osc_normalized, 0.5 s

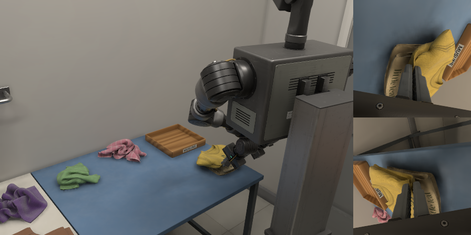R 428 -181 871, 59 23 -77, -77 -11 -62, 6. L 402 -60 872, 64 2 -77, 76 19 63, 3. Base. Camera -722 855 1755, 79 -45 -41, -48 -88 4

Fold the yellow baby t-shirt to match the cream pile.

[-0.040, -0.013, -0.042, 0.006, -0.024, -0.002, 0.86, -0.036, -0.007, -0.046, -0.001, -0.012, -0.002, 0.98, 0.000, 0.000, 0.000]
